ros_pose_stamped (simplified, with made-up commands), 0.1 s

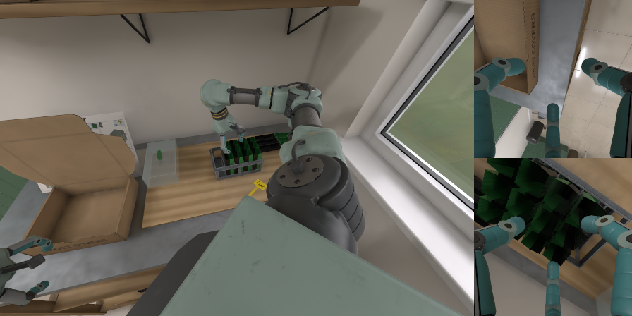R 389 -512 174, -16 -17 -97, 66 72 -23, 74, tips 0 -44 146, 39 22 147, -39 23 147. L 506 126 216, 29 -15 -95, -94 13 -31, 75, tips 0 46 147, 39 -23 147, -39 -23 147. Base. Head -57 48. Camera 69 -68 687, 36 -56 -74, -84 -55 0
right_pose: {position: {x: 0.3887, y: -0.5125, z: 0.1741}, orientation: {x: -0.359, y: -0.926, z: 0.110, w: 0.041}}
right_gripper: {position: 0.0739}
right_thumb: {thumb_x: 0.0000, thumb_y: -0.0444, thumb_z: 0.1462}
right_index: {index_x: 0.0391, index_y: 0.0223, index_z: 0.1466}
right_middle: {middle_x: -0.0394, middle_y: 0.0226, middle_z: 0.1467}
left_pose: {position: {x: 0.5063, y: 0.1263, z: 0.2163}, orientation: {x: -0.641, y: 0.750, z: -0.150, w: 0.063}}
left_gripper: {position: 0.0747}
left_thumb: {thumb_x: 0.0000, thumb_y: 0.0455, thumb_z: 0.1468}
left_index: {index_x: 0.0392, index_y: -0.0225, index_z: 0.1469}
left_middle: {middle_x: -0.0392, middle_y: -0.0228, middle_z: 0.1467}
base: {forward: 0.0000, left: 0.0000, turn_left: 0.000}
head: {pan: -0.994, tilt: 0.837}

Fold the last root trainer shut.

right_pose: {position: {x: 0.3805, y: -0.5589, z: 0.1873}, orientation: {x: -0.244, y: -0.967, z: 0.076, w: 0.022}}
right_gripper: {position: 0.0755}
right_thumb: {thumb_x: 0.0000, thumb_y: -0.0454, thumb_z: 0.1470}
right_index: {index_x: 0.0395, index_y: 0.0228, index_z: 0.1470}
right_middle: {middle_x: -0.0399, middle_y: 0.0231, middle_z: 0.1471}
left_pose: {position: {x: 0.5061, y: 0.1263, z: 0.2164}, orientation: {x: -0.641, y: 0.750, z: -0.151, w: 0.062}}
left_gripper: {position: 0.0751}
left_thumb: {thumb_x: 0.0000, thumb_y: 0.0454, thumb_z: 0.1470}
left_index: {index_x: 0.0395, index_y: -0.0227, index_z: 0.1470}
left_middle: {middle_x: -0.0388, middle_y: -0.0231, middle_z: 0.1469}
head: {pan: -0.993, tilt: 0.837}
